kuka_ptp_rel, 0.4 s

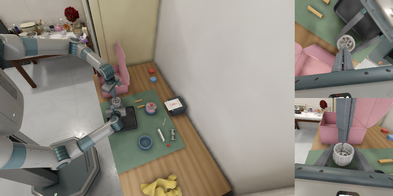R joints 12 -6 -13 86 -120 68 -72, 576 129 54, 22 91 -35, 97 -24 0, 65. L joints 59 32 -75 104 60 -92 20, 572 142 94, 7 0 -100, -74 -67 -5, 3. Torso joints 824. Base. Camera 488 -554 989, 27 54 -80, 92 -38 6

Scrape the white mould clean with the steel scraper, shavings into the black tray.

R: PTP_REL {A1 0.06, A2 -0.01, A3 0.01, A4 -0.13, A5 0.03, A6 -0.01, A7 -0.03}
R: GRIP(55.6)
L: PTP_REL {A1 -0.46, A2 -0.14, A3 -0.43, A4 -0.69, A5 -0.76, A6 0.65, A7 -0.72}
L: GRIP(0.0)
